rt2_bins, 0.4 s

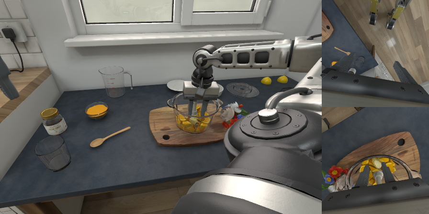R 255 -523 108, 0 1 -100, 83 56 1, 35. L 340 -38 371, 0 0 -100, 0 100 0, 110. Camera 92 -71 461, 48 -66 -57, -81 -59 0

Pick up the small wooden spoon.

0 141 137 175 137 130 116 173 128 128 128 128 128 128 0
